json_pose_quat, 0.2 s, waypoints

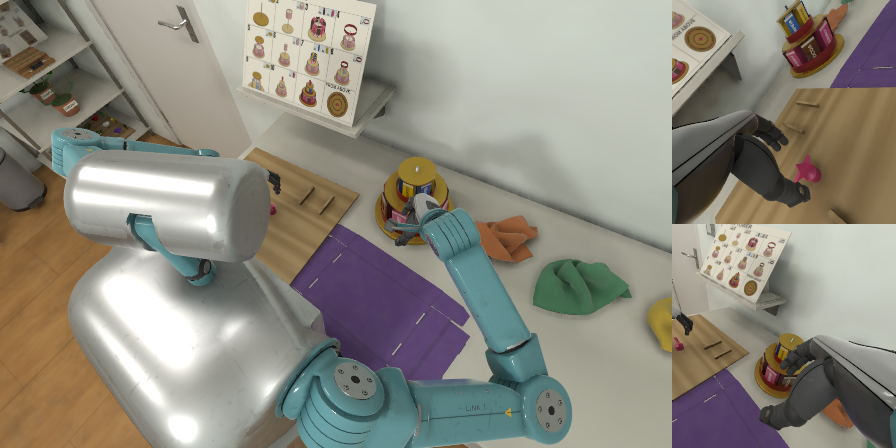R 418 -85 292, -15 40 -90, 93 37 0, 61, tips 15 9 124, 21 85 125, 4 85 125. L 368 388 95, 0 -1 -100, -95 31 0, 65, tips 15 -6 125, 21 -85 126, 4 -86 125. Base. Camera 36 -333 990, 35 44 -83, 65 -75 -12
{"right": {"position": [0.418, -0.085, 0.292], "rotation": [0.181, -0.549, -0.806, -0.125], "gripper": 0.061, "thumb": [0.015, 0.009, 0.124], "index": [0.021, 0.085, 0.125], "middle": [0.004, 0.085, 0.125]}, "left": {"position": [0.368, 0.388, 0.095], "rotation": [0.002, 0.587, -0.809, 0.002], "gripper": 0.065, "thumb": [0.015, -0.006, 0.125], "index": [0.021, -0.085, 0.126], "middle": [0.004, -0.086, 0.125]}, "base": [0.000, 0.000, 0.000]}

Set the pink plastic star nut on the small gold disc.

{"right": {"position": [0.418, -0.085, 0.293], "thumb": [0.014, 0.009, 0.124], "index": [0.020, 0.085, 0.125]}, "left": {"position": [0.368, 0.388, 0.085], "gripper": 0.061, "thumb": [0.015, -0.009, 0.125], "index": [0.021, -0.081, 0.126], "middle": [0.004, -0.082, 0.125]}}
